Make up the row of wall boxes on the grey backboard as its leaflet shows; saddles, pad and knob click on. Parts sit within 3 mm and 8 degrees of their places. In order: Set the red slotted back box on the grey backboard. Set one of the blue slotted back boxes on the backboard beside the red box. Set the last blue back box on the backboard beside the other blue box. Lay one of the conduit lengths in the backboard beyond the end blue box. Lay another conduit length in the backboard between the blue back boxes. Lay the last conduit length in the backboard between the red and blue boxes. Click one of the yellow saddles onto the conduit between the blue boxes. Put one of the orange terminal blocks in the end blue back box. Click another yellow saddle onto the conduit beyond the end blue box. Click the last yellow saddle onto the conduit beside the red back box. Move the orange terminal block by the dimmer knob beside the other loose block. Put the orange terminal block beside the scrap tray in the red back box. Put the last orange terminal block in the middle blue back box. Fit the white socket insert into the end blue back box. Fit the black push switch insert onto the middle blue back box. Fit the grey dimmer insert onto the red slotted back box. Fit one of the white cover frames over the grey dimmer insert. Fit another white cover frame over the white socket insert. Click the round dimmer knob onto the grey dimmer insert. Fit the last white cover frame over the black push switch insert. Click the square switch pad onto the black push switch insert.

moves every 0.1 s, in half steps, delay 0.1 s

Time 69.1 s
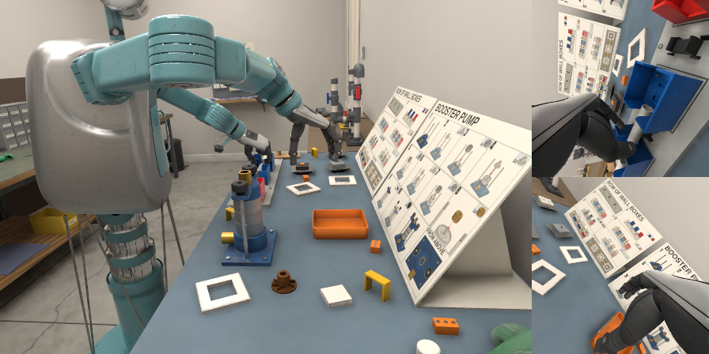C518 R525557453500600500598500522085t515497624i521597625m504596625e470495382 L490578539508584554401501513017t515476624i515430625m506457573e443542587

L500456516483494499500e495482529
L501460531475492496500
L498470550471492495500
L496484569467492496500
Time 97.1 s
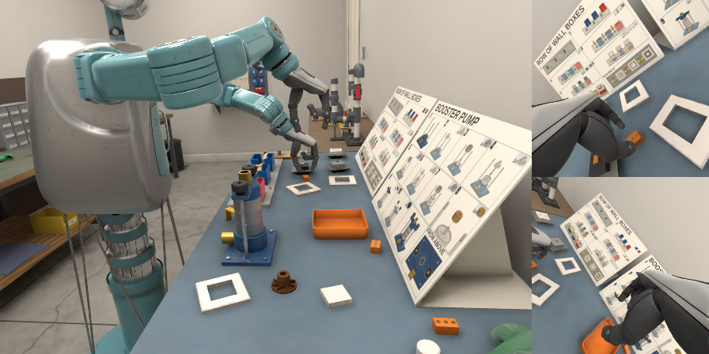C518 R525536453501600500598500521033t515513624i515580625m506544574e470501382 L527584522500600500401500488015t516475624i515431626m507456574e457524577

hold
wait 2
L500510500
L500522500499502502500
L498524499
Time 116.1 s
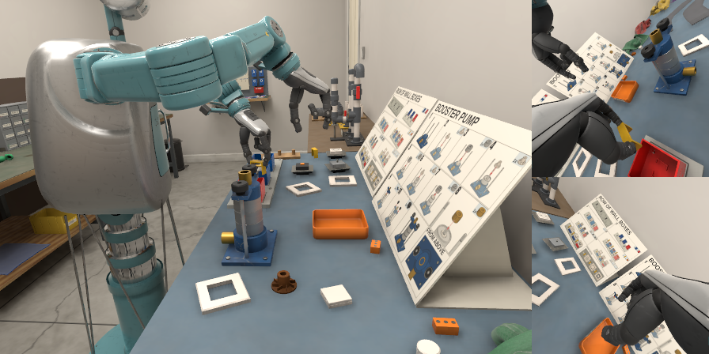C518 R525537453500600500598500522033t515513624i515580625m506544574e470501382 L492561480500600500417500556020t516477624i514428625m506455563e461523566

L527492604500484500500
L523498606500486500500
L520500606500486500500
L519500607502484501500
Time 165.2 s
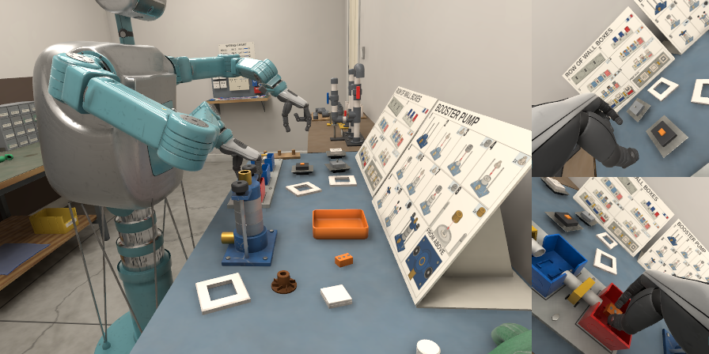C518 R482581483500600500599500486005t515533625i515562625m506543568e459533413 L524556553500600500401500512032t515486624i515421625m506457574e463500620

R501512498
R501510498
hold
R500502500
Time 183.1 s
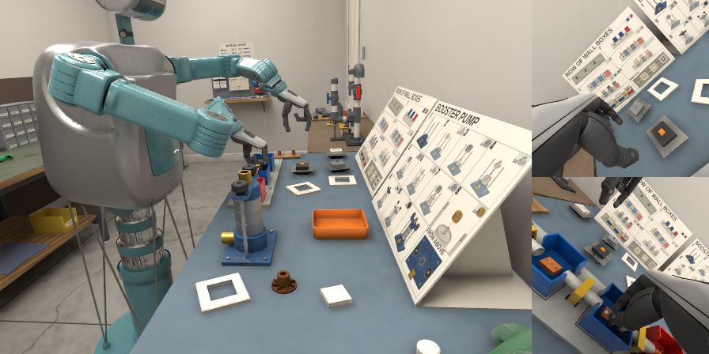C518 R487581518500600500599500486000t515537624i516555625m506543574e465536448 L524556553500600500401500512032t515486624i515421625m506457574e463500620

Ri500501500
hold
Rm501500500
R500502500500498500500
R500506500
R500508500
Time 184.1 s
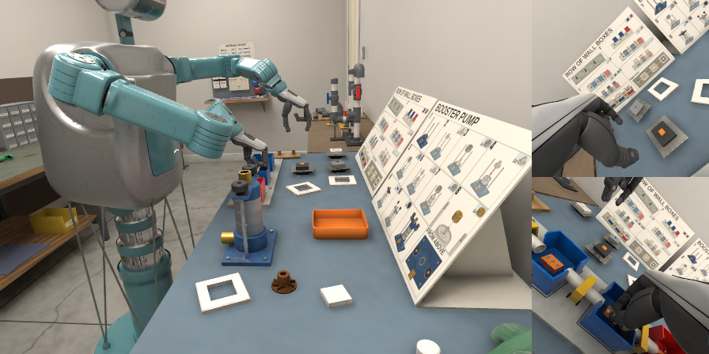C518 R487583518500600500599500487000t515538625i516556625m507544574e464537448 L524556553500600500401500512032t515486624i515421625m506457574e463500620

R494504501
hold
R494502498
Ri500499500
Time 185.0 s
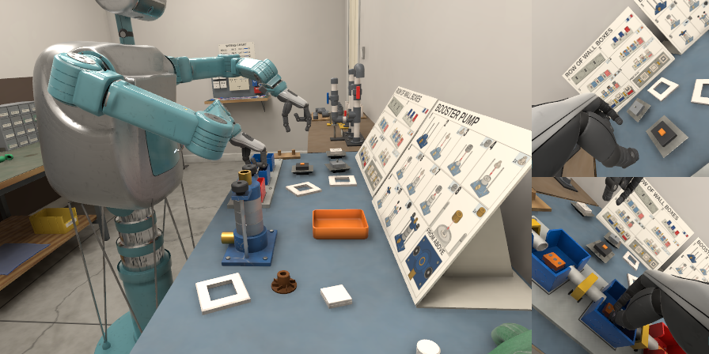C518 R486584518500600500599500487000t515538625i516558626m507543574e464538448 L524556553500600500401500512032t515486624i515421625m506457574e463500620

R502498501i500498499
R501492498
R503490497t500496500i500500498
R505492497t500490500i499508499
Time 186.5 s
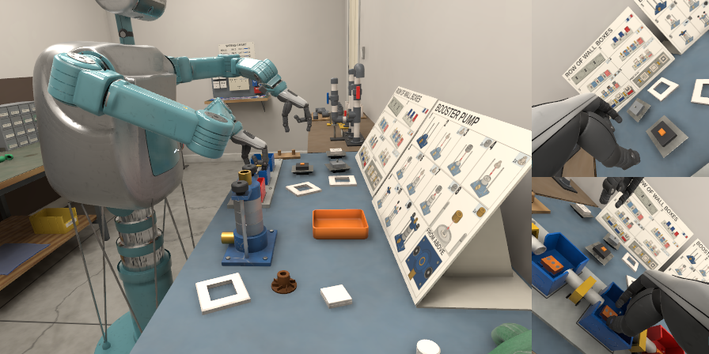C518 R487582518500600500599500487010t515529625i515564625m507543574e464537448 L524556553500600500401500512043t515492625i516412626m506456588e463500620

Lm500456518
Lm500470503
Rt499498500 Lm500487499
hold
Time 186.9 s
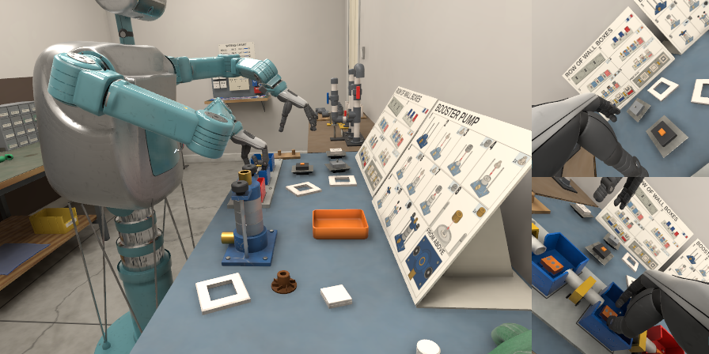C518 R487582518500600500599500487009t515529623i515565625m507543574e464537448 L524556553500600500401500512096t516512623i521394624m504399626e463500620

R500490500t500501500i500499500 L508502506t500495501i500505501m500508500
R500470500t500502500i500498500m500500497 L523508519t500490501i500511501m500512500
R501446498e517466498 L541514535t499487501i500512501m500512500
R504426495i500498500m500500497e527438496 L558518549t499487500i500512500m500511500
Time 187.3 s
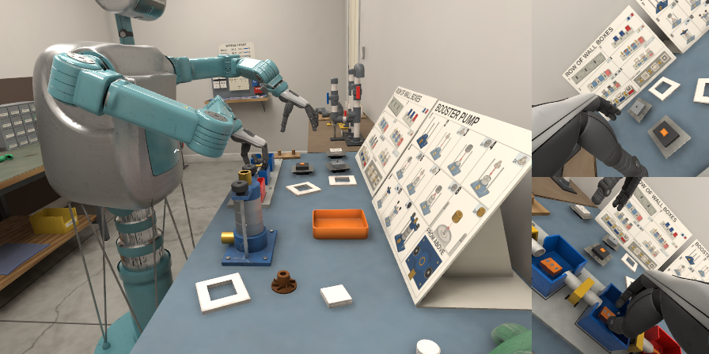C518 R487578518500600500599500487008t515530624i515563625m507544573e466534448 L527558556500600500401500513086t516505624i521403626m504404625e462501620

R515422484500502500500t500498501i500502501m499500502e530420485 L572522558t499488500i500511500m500511500
R528428469500504500500e528416469 L581526565t500495500i500503500m500502500
R543440450500504500500i500502500e523412449 L584528568500498500500t501480499i500513500m500507499
R556446437502504501500m500500501e513420436 L584528568t500497500i500503500m500503500
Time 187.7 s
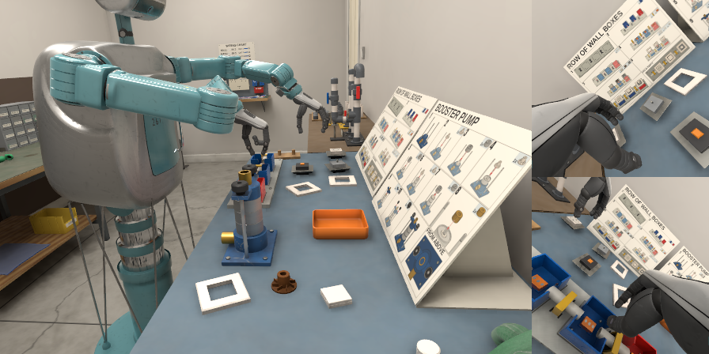C518 R491562513500600500599500486010t515529624i515565626m506543574e472516442 L543562568499600500401499512065t515493624i521413626m504413625e464503618

R564450426502506501500e502442430 L581526565t501488499i500508499m500506499
R566450425500506500500e495462432 L575528560t500506500i500497499m500500501
R565452422e491470434 L561534549i500498500m500499500
R559454417500504500500e485472432 L544544535
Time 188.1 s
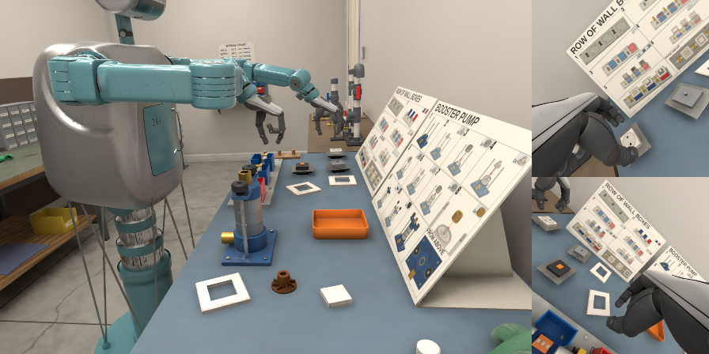C518 R504552498500600501598500482010t515529624i516564625m506543574e471506427 L559569582499600500401499512051t515485624i521419625m504417625e470506612

R545460408500506500500 L525546520501498498500
R526466400 L511540509
R506478394500504500500 L503530503
R485488391500506500500 L502520501
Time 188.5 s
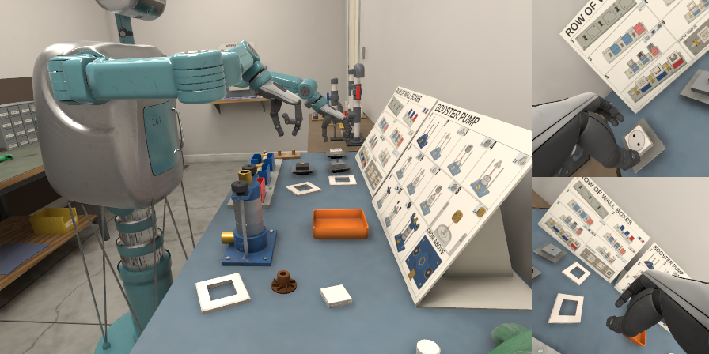C518 R512545481500600501598500479010t515529624i516564625m506543574e467503415 L564577586499600500401499511057t515489624i521417625m504416625e473510608

R470494394e444496406 L500512500
R463498396497504500500e438494411
R461500395499506502500e430498415
R460500393499506502500e420502418
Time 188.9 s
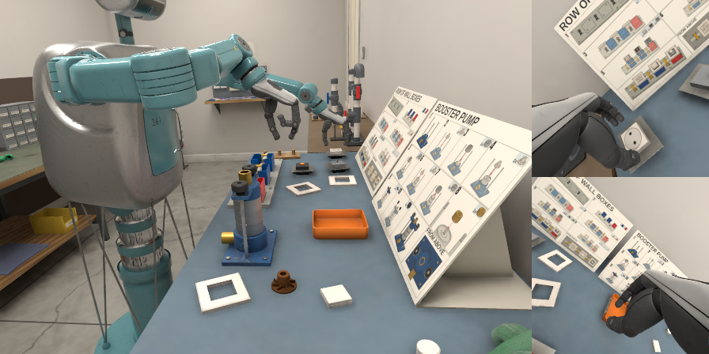C518 R506543456500600500597500476010t515529624i516564625m506543574e452503391 L564579586500600500401500511058t515490624i521417625m504416625e473511608

R459500395500504500500 L500500500
R460500396500504500500
R460502396499506502500
R461502395499506502500
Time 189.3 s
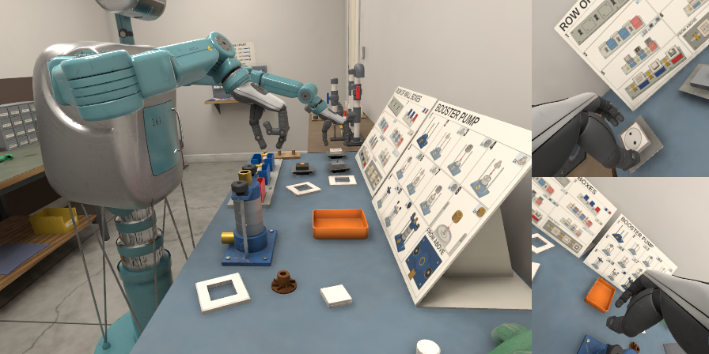C518 R497543433500600501596500472010t515529624i516564625m506543574e432504376 L564579586500600500401500511058t515490624i521417625m504416625e473511608

R461500395500504500500
R459500395500504500500
R460498396500506500500
R461500395499506502500
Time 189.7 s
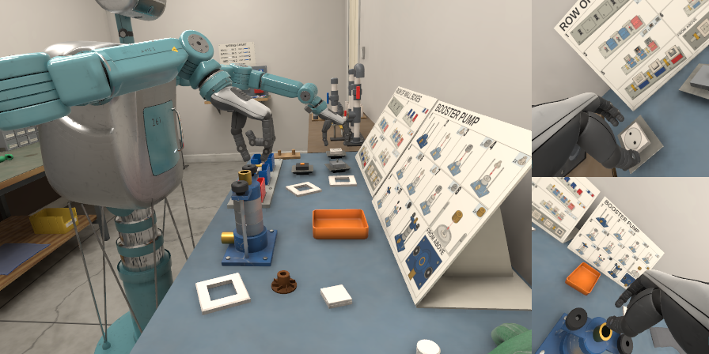C518 R489543411501600501595500469010t515529624i516564625m506543574e408502368 L564579586500600500401500511058t515490624i521417625m504416625e473511608

R461502395499506502500
R460502393500504500500
R462510400500504500500
R466522411500504500500
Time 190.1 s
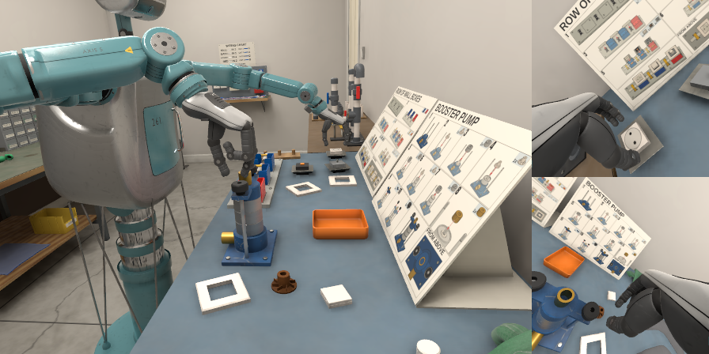C518 R481543389500600501594500466010t515529624i516564625m506543574e388500368 L564579586500600500401500511058t515490624i521417625m504416625e473511608

R472540429500504500500
R482552449500504500500
R490552471e486508502
R496542489500502500500e497508500
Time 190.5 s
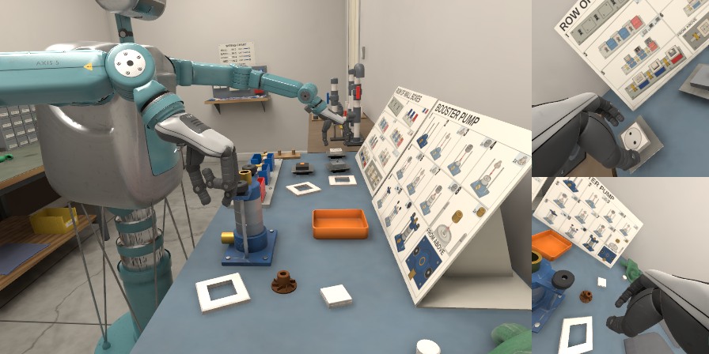C518 R476552376500600501593500463010t515529624i516564625m506543574e381499369 L564579586500600500401500511058t515490624i521417625m504416625e473511608

R500526497
hold
hold
hold
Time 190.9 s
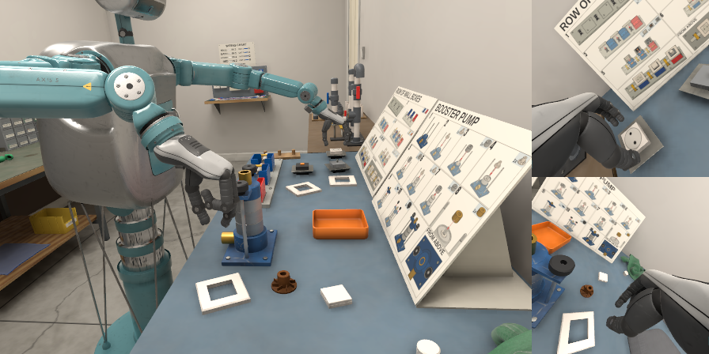C518 R475556375500600501593500463010t515529624i516564625m506543574e381500369 L564580586500600500401500511058t515490624i521417625m504416625e473511608

hold
hold
hold
R503500500
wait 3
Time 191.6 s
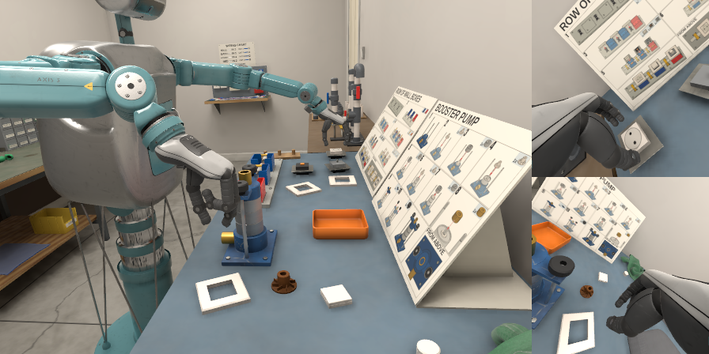C518 R476556375500600501593500463010t515529624i516564625m506543574e381500369 L564579586500600500401500511058t515490624i521417625m504416625e473511608

L500512500
L500526500
L500530500
L500524500t500496500i500503500m500503500
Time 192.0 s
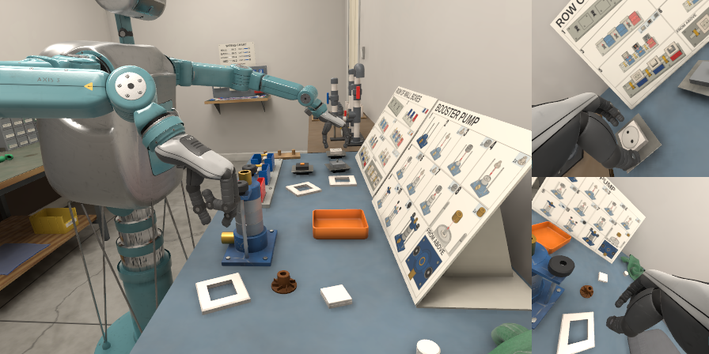C518 R476556375500600501593500463010t515529624i516564625m506543574e381500369 L564584586500600500401500511058t515490624i521417625m504416625e473513607

L500516500t500494500i500505500m500505500
L500510500498500499500
L500506500t500495500i500505500m500505500
Lt500496500i500505500m500505500
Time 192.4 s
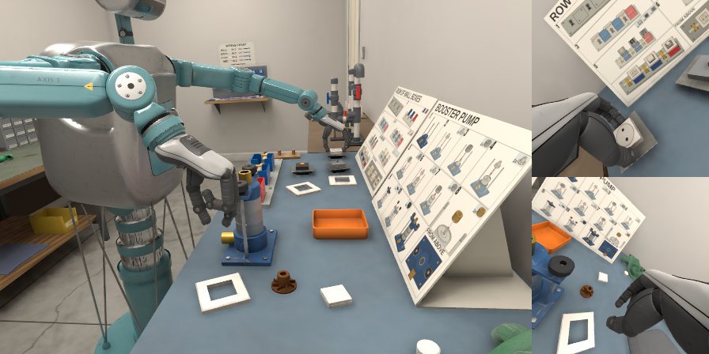C518 R476556375500600501593500463010t515529624i516564625m506543574e381500369 L564586586500600499401500511047t515484624i521422625m504421625e473515606

Li500505500m500505500
Lt500497500i500505500m500505500
Lt500499500i500501500m499500500
Lt500492499i500505499m500501500
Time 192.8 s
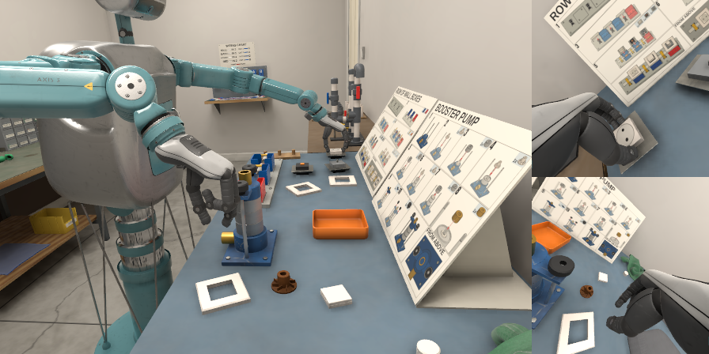C518 R476556375500600501593500463010t515529624i516564625m506543574e381500369 L564586586500600499401500511042t515483625i521426626m504425625e473515606

Lt501484497i500509498m500503499
Lt501480495i500512497m500506498
Lt502481496
L500492500500502500500t502480496i500514497m500508498
L500480500500504500500
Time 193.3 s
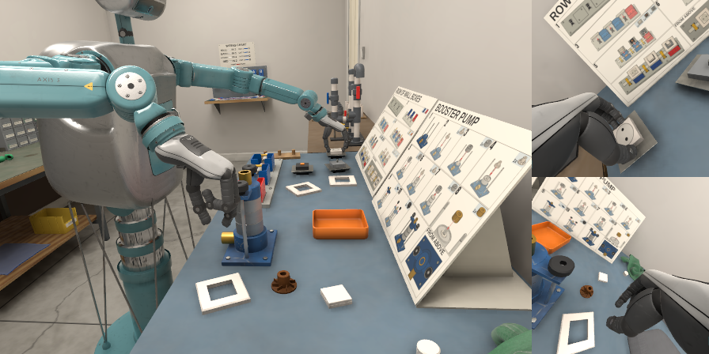C518 R476556375500600501593500463010t515529624i516564625m506543574e381500369 L564586586500600499401500511039t515481624i521426625m504425625e473515606

L497466497500510500500
L491456495500518500500t501480496
L478454490500526500500
L460458483500532500500
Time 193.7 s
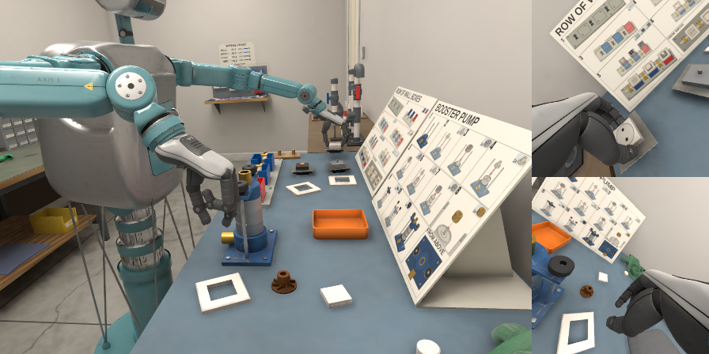C518 R476556375500600501593500463010t515529624i516564625m506543574e381500369 L562577584500600500403500523039t515481624i521427625m504426625e471511610

L445468476500536500500
L437476470500538500500e466484539
L434482467499538502500e467486535
L431484468499538502500e467490532
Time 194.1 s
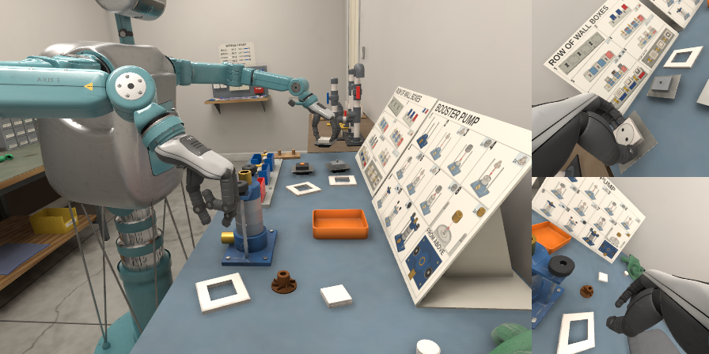C518 R476557375500600501593500463010t515529624i516564625m506543574e381500369 L549572579501600500412501548039t515481624i521427625m504426625e464508618

L431484468499538502500
L431484468500538503500
L431486468500538503500
L433486469499538502500
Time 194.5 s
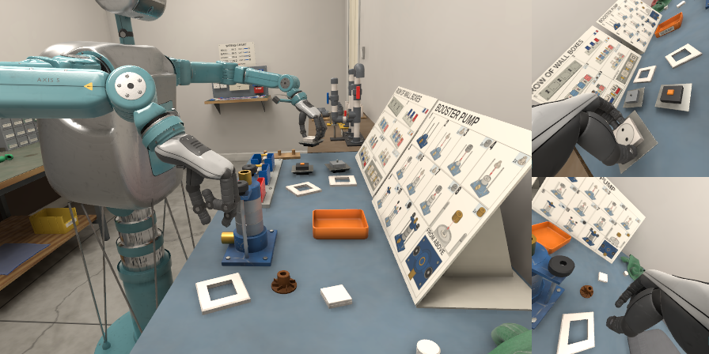C518 R476556375500600501593500463010t515529624i516564625m506543574e381500369 L535569572500600500429500570039t515481624i521427625m504426625e457507624

L433486469499538502500
L433484469499538502500
L431486468499538502500
L433486469500538500500
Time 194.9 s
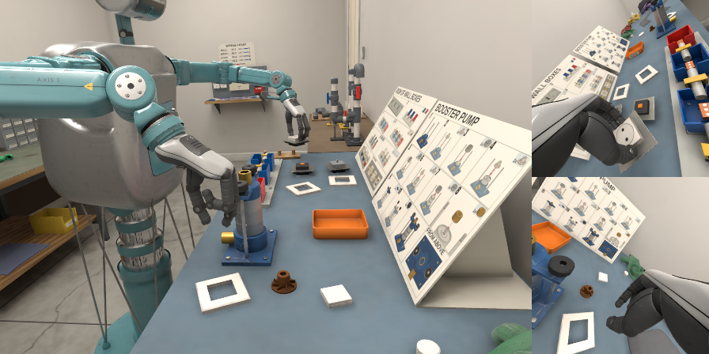C518 R476556375500600501593500463010t515529624i516564625m506543574e381500369 L520565565500600500451500587039t515481624i521427625m504426625e452507627

L433486469500538500500
L433484469500538503500
L433484469500538503500
L433484469499538502500e495490503
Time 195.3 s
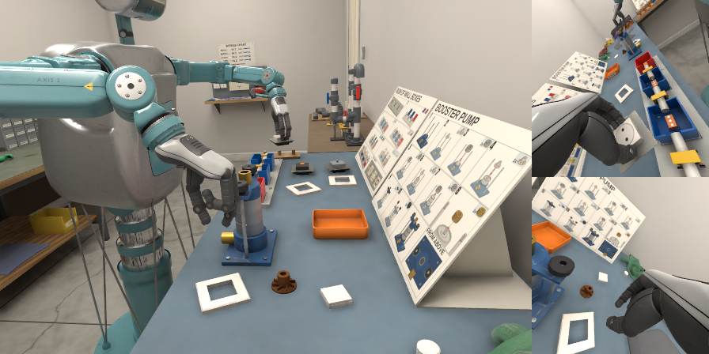C518 R476556375500600501593500463010t515529624i516564625m506543574e381500369 L506562559500600500477500597039t515481624i521427625m504426625e450506629

L437490470499536502500
L442498474500532500500
L454512478500528500500
L468526485500526500500
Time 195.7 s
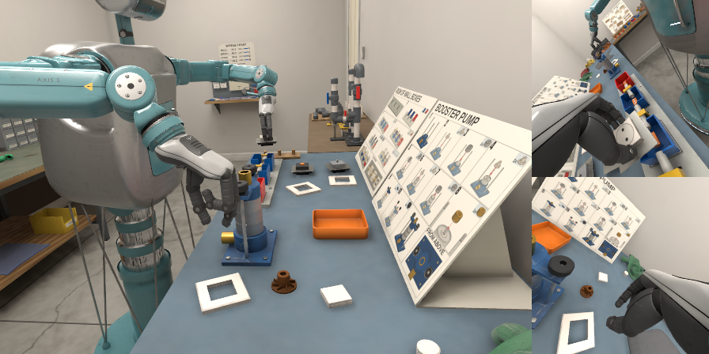C518 R476556375500600501593500463010t515529624i516564625m506543574e381500369 L494562553500600500501500600039t515481624i521427625m504426625e449506629

L482532491500520503500
L493530497500514503500
L498522499500510500500
L500516500
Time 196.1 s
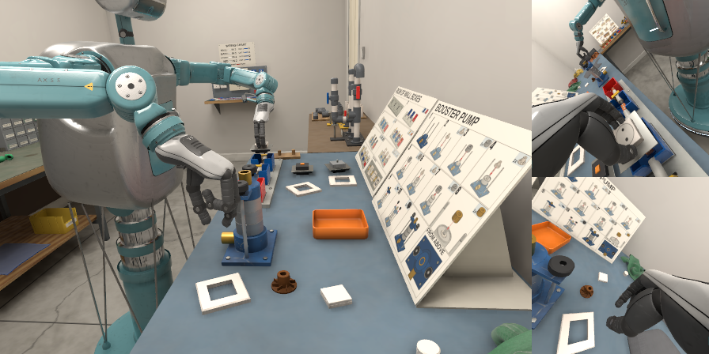C518 R476556375500600501593500463010t515529624i516564625m506543574e381500369 L491568552499600500513500599039t515481624i521427625m504426625e452508628

hold
L500504500
hold
hold
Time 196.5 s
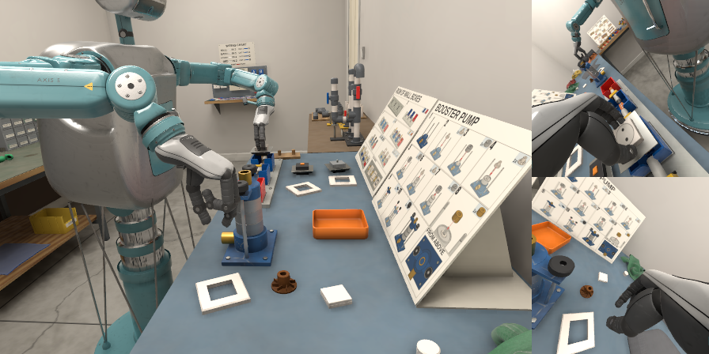C518 R476556375500600501593500463010t515529624i516564625m506543574e381500369 L491569552499600500513500599039t515481624i521427625m504426625e452508627

hold
L502502501
L502506501
L502508501
L500510500500498500500
L500510500
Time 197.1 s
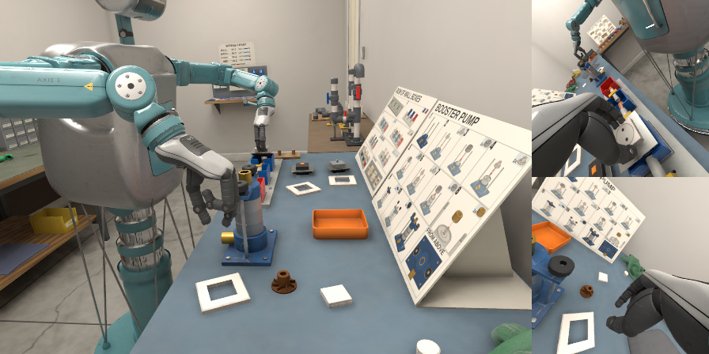C518 R476556375500600501593500463010t515529624i516564625m506543574e381500369 L492570552499600500513500599039t515481624i521427625m504426625e452508627

L500510500
L500510500
L500510500
L500510500
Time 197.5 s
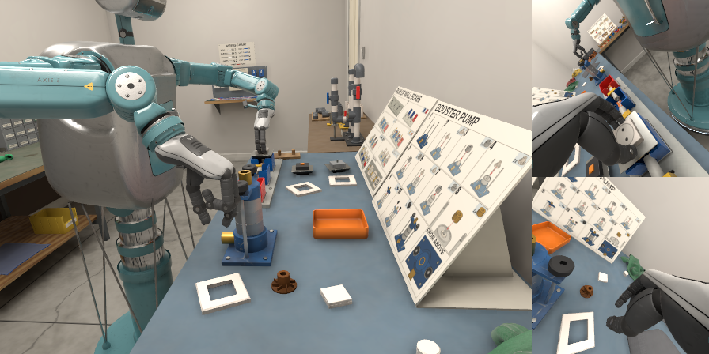C518 R476556375500600501593500463010t515529624i516564625m506543574e381500369 L492573552499600500512500599039t515481624i521427625m504426625e452509627

L500510500502498501500t502480496
L500510500
L500508500
L500504500
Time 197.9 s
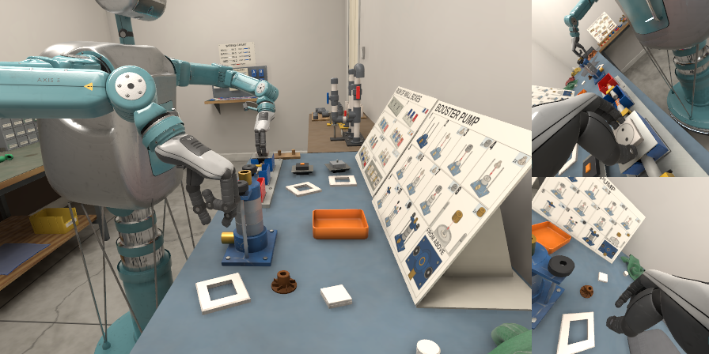C518 R476556375500600501593500463010t515529624i516564625m506543574e381500369 L492575552499600501511499599039t515481624i521427625m504426625e452510627

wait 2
Lt501489498i499507499m500503499
L500500500t499500500i500501500m500501500
Lt500501500i500499500m500499500
Lt500501500i500498500m500498500
Lt500501500i500498500m500497500
Lt500502500i500497500m500497500
L500498500t500505500i500495500m500495500
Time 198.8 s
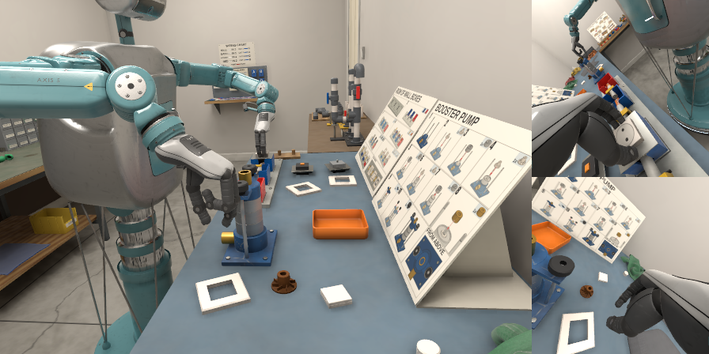C518 R476556375500600501593500463010t515529624i516564625m506543574e381500369 L492575552499600501511499599044t515483624i521424625m504424625e452510627

Lt500504500
hold
L500490500t500503500i500496500m500497500
L500470500
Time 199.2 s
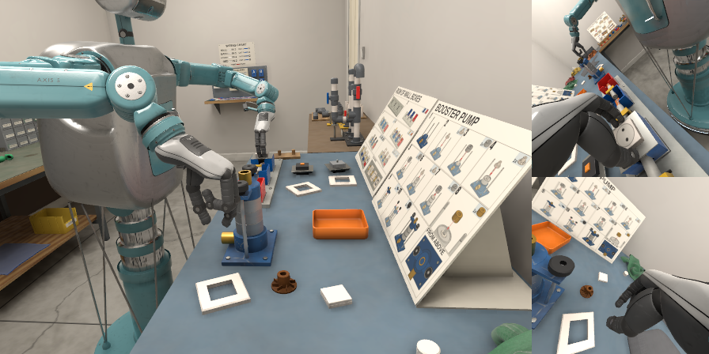C518 R476556375500600501593500463010t515529624i516564625m506543574e381500369 L492575552499600501511499599053t515487624i521420625m504419625e452510627

L507454498
L519450495
L536462490
R500500500 L555482483e538496474
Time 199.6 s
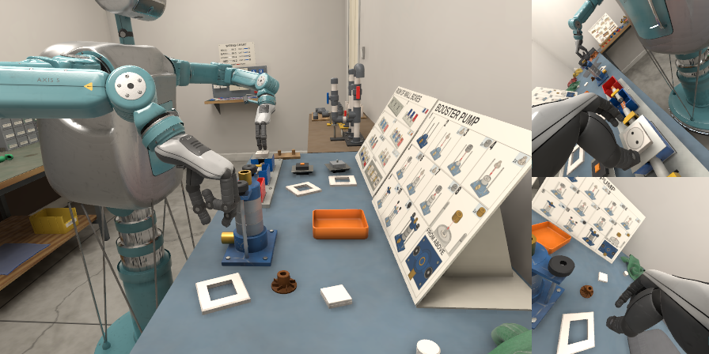C518 R476556375500600501593500463010t515529624i516564625m506543574e381500369 L493567552499600501511499599057t515490624i521417625m504417625e453508627

L573498476498500499500e557498458
L589510472
L596518470
L592520471498500499500
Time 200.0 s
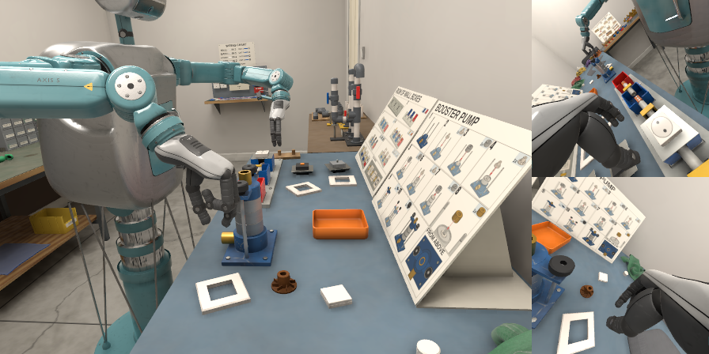C518 R476556375500600501593500463010t515529624i516564625m506543574e381500369 L508565547499600500512500599057t515490624i521417625m504417625e463508619

L574528478
L554538484
L530544491
L514540496500500497500
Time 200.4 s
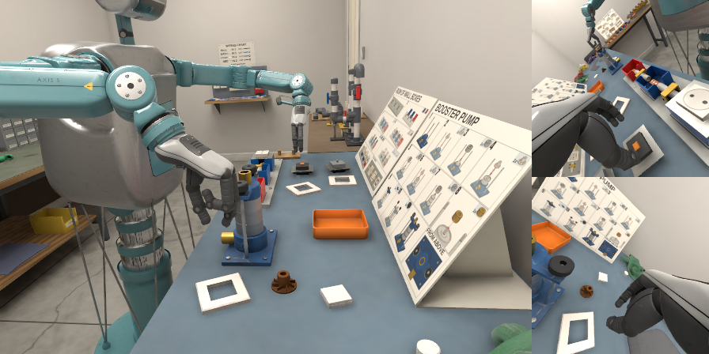C518 R476556375500600501593500463010t515529624i516564625m506543574e381500369 L525572542499600499512501599058t515490624i521417625m504417625e474514605

L506532499
L502520501e504502495
L500510500
L500504500
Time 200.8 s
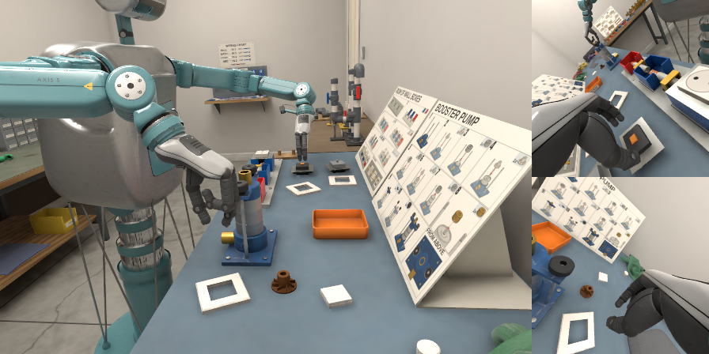C518 R476556375500600501593500463010t515529624i516564625m506543574e381500369 L526578542500600499512501599058t515490624i521417625m504417625e475515604

hold
hold
hold
L500514500
L498528499
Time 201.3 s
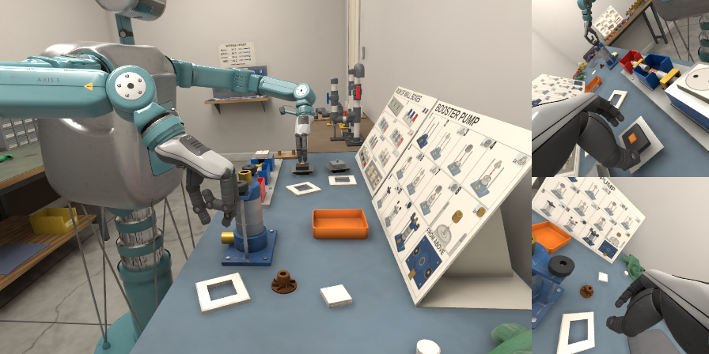C518 R476556375500600501593500463010t515529624i516564625m506543574e381500369 L526579542500600499512501599058t515490624i521417625m504417625e475516604

L498534499501500498500
L500526500t500496500i500503500m500503500
L500518500t500494500i500505500m500505500
L500512500i500505500
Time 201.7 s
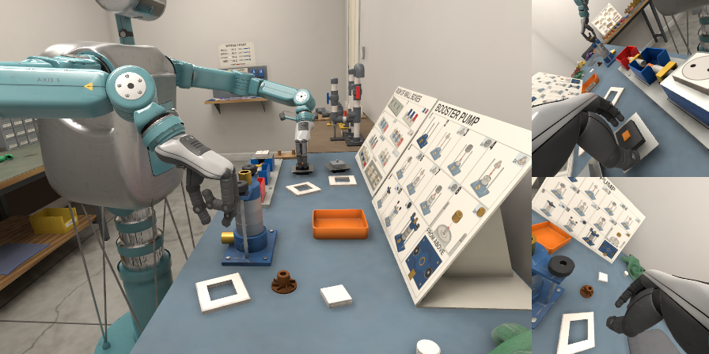C518 R476556375500600501593500463010t515529624i516564625m506543574e381500369 L526585542500600500512500599055t515488624i521418625m504418625e475519603

Lt500495500i500505500m500505500
Lt500496500i500505500m500505500
L500500500t500496500i500505500m500505500
Lt500496500i500505500m500505500
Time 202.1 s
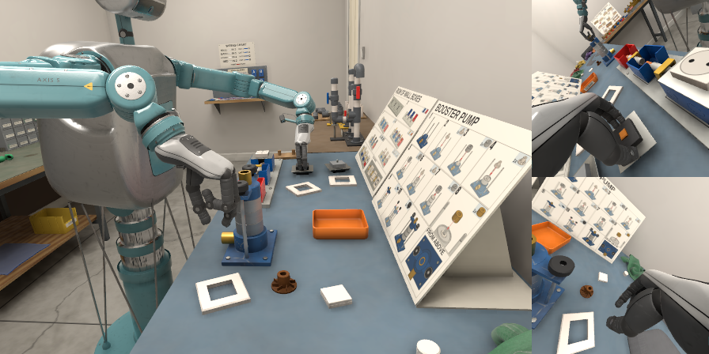C518 R476556375500600501593500463010t515529624i516564625m506543574e381500369 L526586542501600500512500599043t515483624i521424625m504424625e475519603

Lt500498500i500502500m500501500
Lt500490498i500505499m500502499
Lt501482497i500510498m500504499
Lt501480495i500512497m500506498
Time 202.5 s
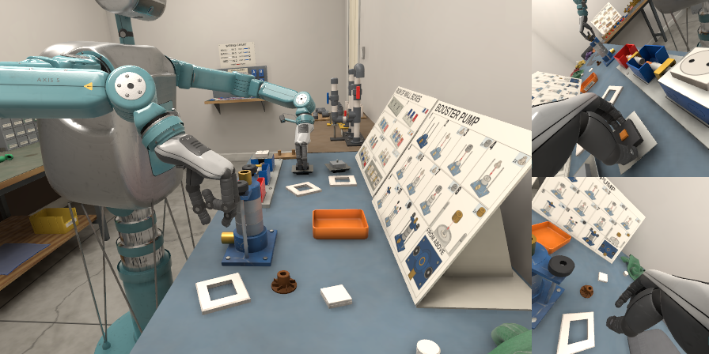C518 R476556375500600501593500463010t515529624i516564625m506543574e381500369 L526586542501600500512500599040t515481624i521426625m504425625e475519603

Lt502480495i499513497m500508498
L500490500
L500472500t502480496i499513497
L495448496502502501500
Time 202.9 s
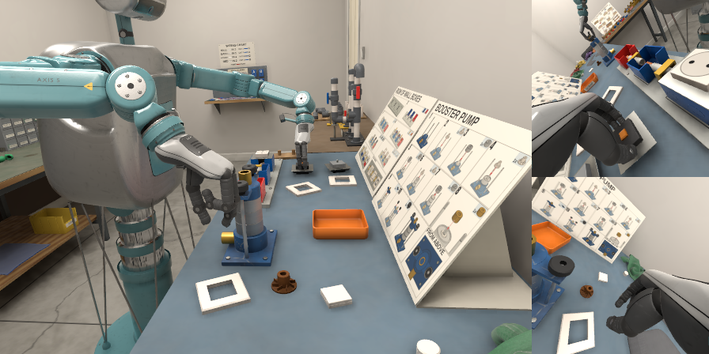C518 R476556375500600501593500463010t515529624i516564625m506543574e381500369 L526585542501600500512500599039t515481624i521426625m504426625e475519603

L488428493
L478416485e494456521
L463416478e491454524
L448426469
